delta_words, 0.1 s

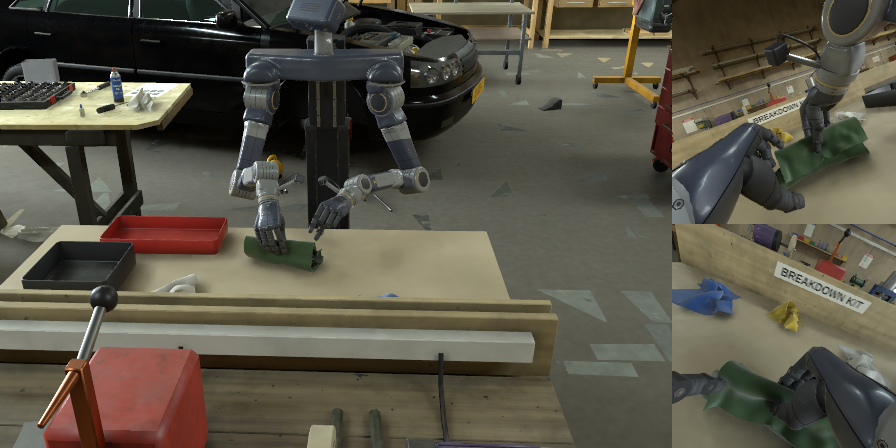R -161 867 1680, 27 95 -15, -15 -11 -98, 7, tips 15 26 125, 20 52 126, 3 45 125, -12 49 120, -27 50 109. L -71 851 1753, -49 72 -49, 16 63 76, 48, tips 15 -5 126, 15 -92 126, 6 -44 76, -9 -41 68, -21 -39 61. Base. Camera 1744, 0 43 90, 100 1 0

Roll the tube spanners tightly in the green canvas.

R left 1 down 3 near 9 tipaway 5 tipright 1 close 7t502524493i499484494m501496498r500500501l500500500 L right 12 up 6 near 2 tipaway 4 cw 2 tipleft 1 open 6t500513498i500510499m500500499r500500499l500500499
